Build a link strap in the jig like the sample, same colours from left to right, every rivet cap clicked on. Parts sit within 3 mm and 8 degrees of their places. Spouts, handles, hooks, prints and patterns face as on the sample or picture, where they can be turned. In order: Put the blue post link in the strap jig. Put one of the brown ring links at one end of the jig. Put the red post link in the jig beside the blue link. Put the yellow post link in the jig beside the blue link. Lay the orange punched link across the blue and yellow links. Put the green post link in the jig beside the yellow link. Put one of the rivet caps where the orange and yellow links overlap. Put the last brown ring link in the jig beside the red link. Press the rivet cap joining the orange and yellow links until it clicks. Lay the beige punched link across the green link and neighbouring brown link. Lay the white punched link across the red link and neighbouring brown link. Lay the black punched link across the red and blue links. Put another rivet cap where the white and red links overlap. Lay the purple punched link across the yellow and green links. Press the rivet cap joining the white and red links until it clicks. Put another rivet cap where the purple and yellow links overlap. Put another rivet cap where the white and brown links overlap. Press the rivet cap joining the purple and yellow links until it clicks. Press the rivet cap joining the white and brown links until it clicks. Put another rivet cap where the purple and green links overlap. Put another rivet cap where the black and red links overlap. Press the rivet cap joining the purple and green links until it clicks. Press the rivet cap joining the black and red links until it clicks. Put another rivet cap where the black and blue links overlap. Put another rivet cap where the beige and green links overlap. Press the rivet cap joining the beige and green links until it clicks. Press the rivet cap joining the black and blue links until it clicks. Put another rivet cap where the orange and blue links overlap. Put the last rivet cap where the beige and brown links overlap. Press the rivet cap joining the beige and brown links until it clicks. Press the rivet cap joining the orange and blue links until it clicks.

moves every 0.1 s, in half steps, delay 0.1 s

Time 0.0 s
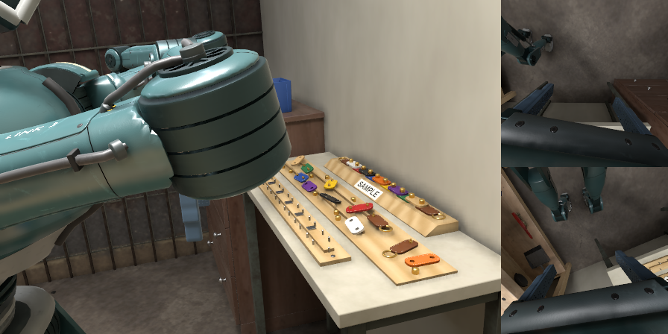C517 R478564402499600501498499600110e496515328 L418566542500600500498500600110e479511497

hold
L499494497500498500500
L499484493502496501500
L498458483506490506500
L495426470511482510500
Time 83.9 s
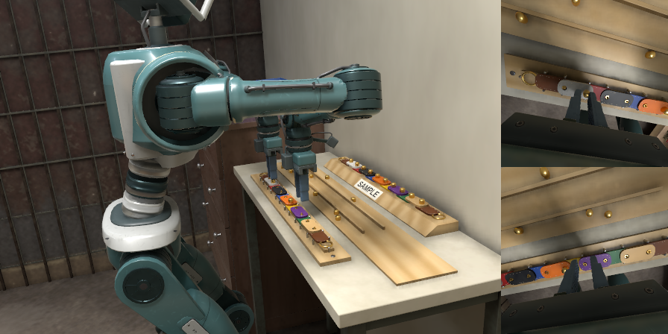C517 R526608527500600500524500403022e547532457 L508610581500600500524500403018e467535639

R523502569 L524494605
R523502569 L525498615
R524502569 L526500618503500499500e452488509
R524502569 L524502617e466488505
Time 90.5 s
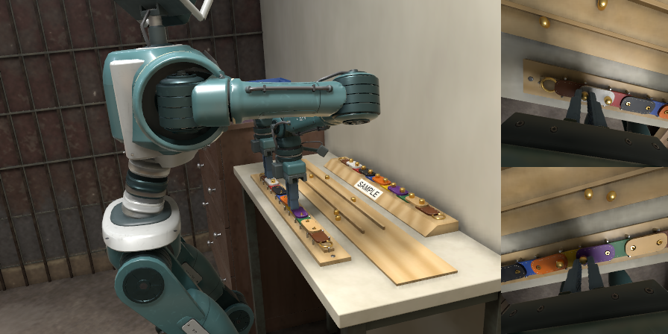C517 R519613525500600500524500403013e547535458 L505614590500600500524500403012e458534642

hold
hold
R500500500499500502510 L500502500500500500510
R500500500499500502507 L500500500500500500507
hold
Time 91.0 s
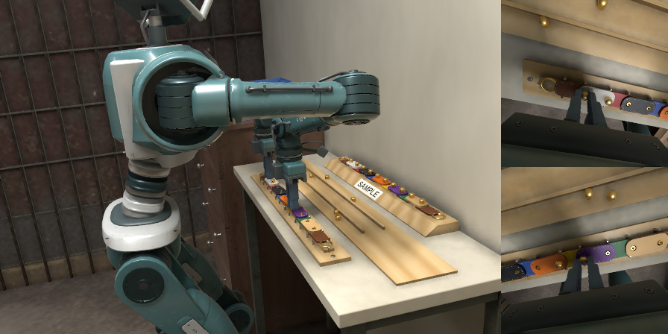C517 R519613525500600500524500403015e547535458 L505614590500600500524500403012e458534642

hold
hold
hold
hold
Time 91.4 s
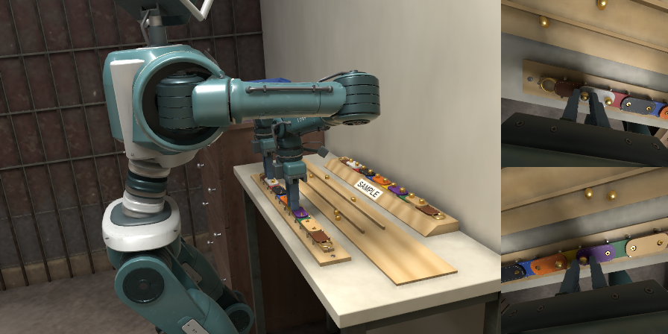C517 R519613525500600500524500403020e547535458 L505614590500600500524500403019e458534642

R500498500 L500498500
R502490501 L500492500
R505482503 L499484502
R508484502 L499482502
R508490502
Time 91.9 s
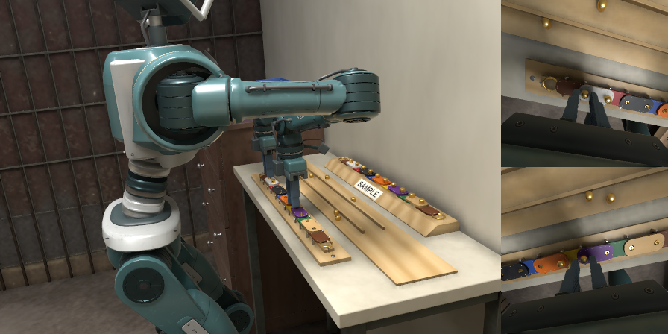C517 R519611525500600500524500403020e547534458 L505612590500600500524500403019e457534642

hold
R504500502
hold
R500500500500500500480 L500500500500500500480
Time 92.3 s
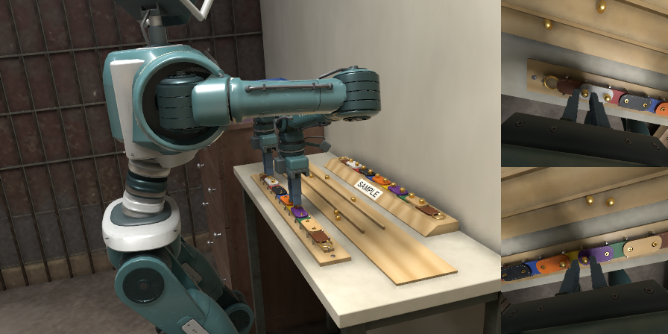C517 R521610526500600500524500403020e547533458 L505611590500600500524500403019e457533642

hold
R500502500
R500502500
hold
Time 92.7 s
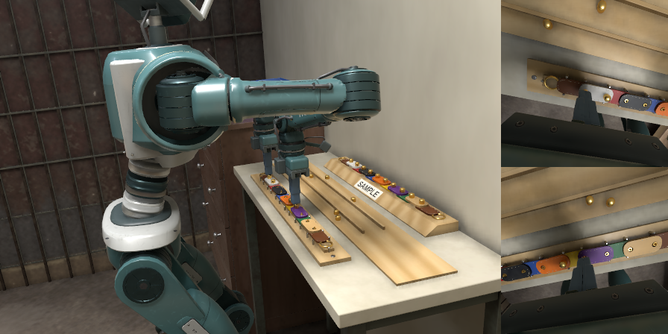C517 R521610526500600500524500403000e547533458 L505611590500600500524500403000e457533642

hold
R500502500 L500502500
R500506500 L501508498
R500514500 L501514498
R500520500 L500520500
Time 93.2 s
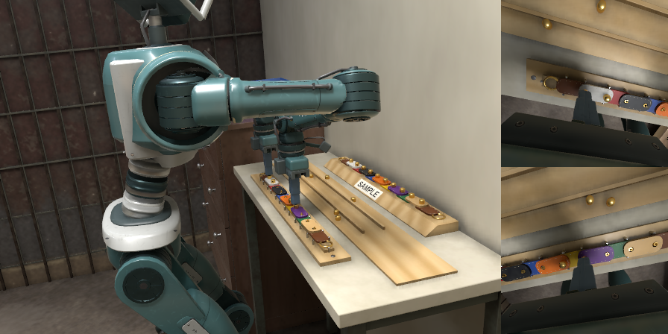C517 R520611526500600500524500403000e547533458 L505611590500600500524500403000e457534642

R501528498 L499526502
R501534498 L500532500
R500536500 L500534500
hold
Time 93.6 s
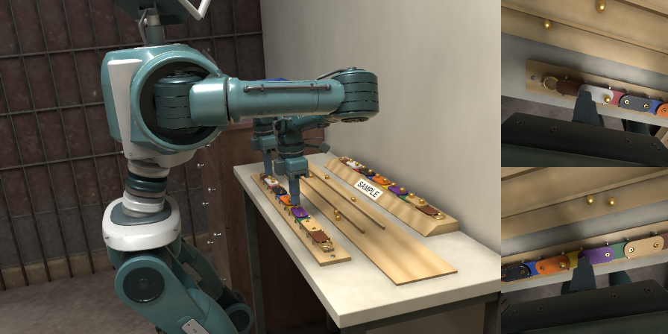C517 R520611526501600501524500403000e547534458 L505612590502600501524500403000e457534642

hold
L500538500
L500540500
hold
hold
hold
R501538498
R501540498
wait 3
R501520498 L499520502
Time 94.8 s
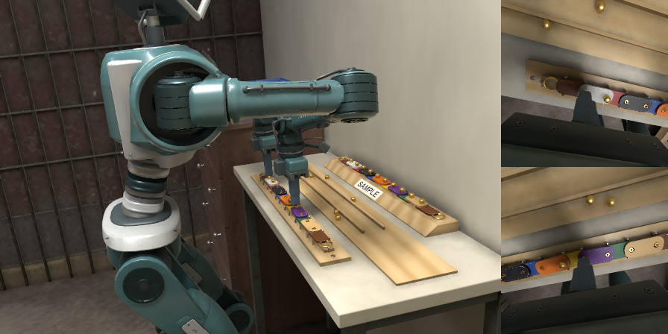C517 R520611526501600501524500403000e547534458 L505612590502600501524501403000e458534642

R501500498498500504522 L501502503498500504522
R505492498 L502494508
R516490499 L510490519
R545488497 L531486548
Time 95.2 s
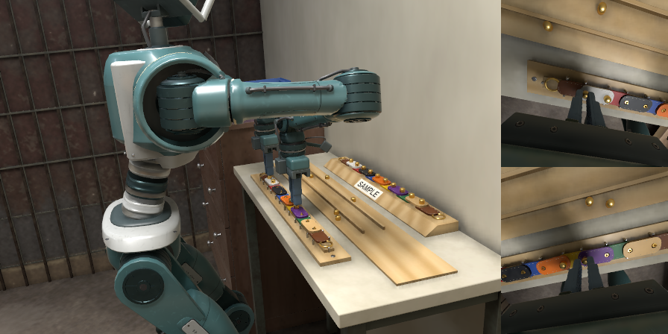C517 R521610525500600500524500403017e547534457 L506611591500600500524500403014e457534642

R574490494 L555490579
R591498491e500488475 L567498599
R591506491 L566506598
R571512494 L550512576
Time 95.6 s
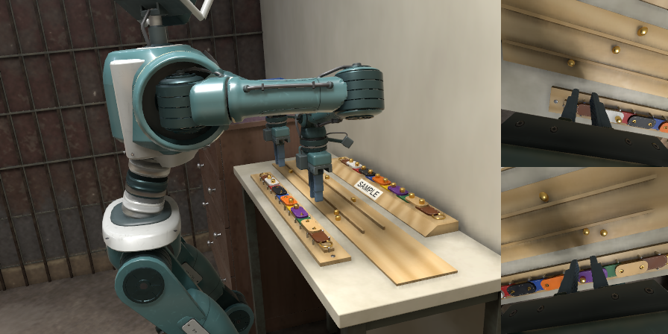C517 R537609524500600500524500403022e547532453 L517609608500600500524500403022e455532642

R543514496 L532516546
R519510499501502498500 L514510521
L503504506
R500502500
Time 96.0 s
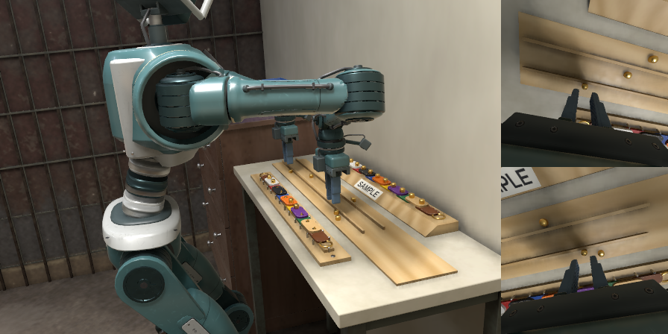C517 R545611524500600500523500403022e547532451 L522611616500600500524500403022e457533642

hold
hold
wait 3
R500516500 L500516500
R500530500 L498530499
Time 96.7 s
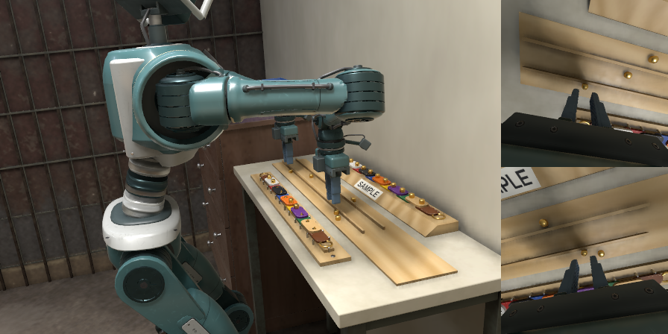C517 R545611524500600500523500403022e547532451 L522611616500600500524500403022e457533642

R501536498 L498536499
R503534499 L500534500
R500526500 L500526500
R500518500 L500518500
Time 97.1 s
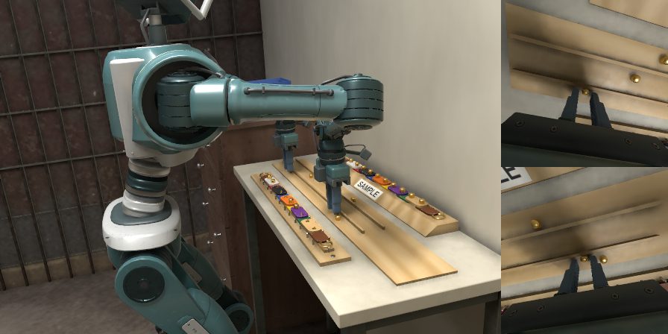C517 R545618524500600500523500403022e547536452 L522618616500600500524500403022e458535642

hold
hold
hold
R500500500500498500478 L500500500500500500478
hold
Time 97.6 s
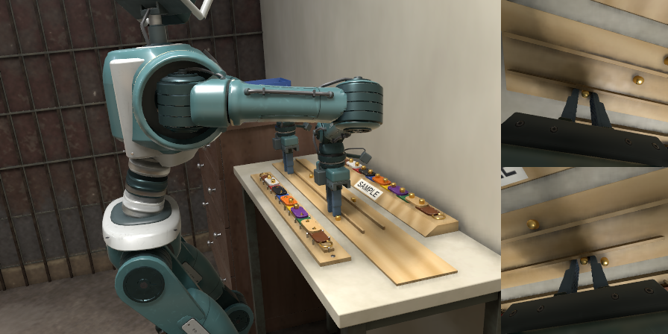C517 R545619524500600500523500403022e547537452 L522620616500600500524500403022e459535642

R500500500500500500500
hold
hold
hold
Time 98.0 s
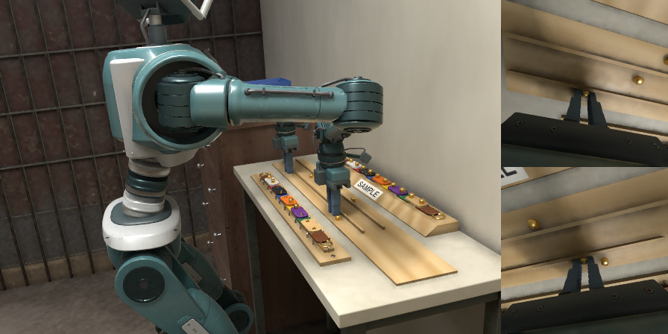C517 R545619524500600500524500403013e547537452 L522620616500600500524500403013e459535642

R500490500 L500490500
R500472500 L500472500
R496456498 L498456492e491478504
R488450496 L492448477e492480502
R472458490 L482458448e497490501
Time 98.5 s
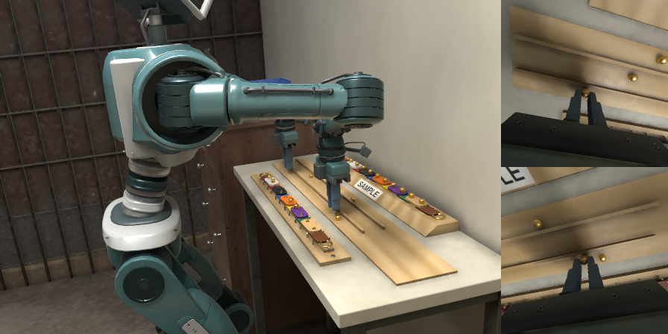C517 R545614523500600500524500403013e547535451 L522615616500600500524500403013e458533642

R454476485 L470476412e513496498
R441492478 L463492386
R436498475e499490488 L460498375
R436500475e498496490 L458502374
